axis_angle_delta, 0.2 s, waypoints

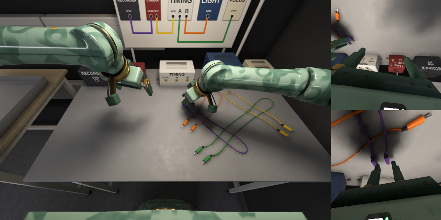R 545 -101 43, 35 24 -90, -60 80 -1, 32. L 496 112 158, 41 -10 -90, 26 97 1, 110. Base. Head 0 52. Camera 163 0 463, 61 0 -79, 0 -100 0

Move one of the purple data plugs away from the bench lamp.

right position: -0.1 0.0 -0.2
left position: 0.0 0.0 0.0
base: 0.0 0.0 0.0
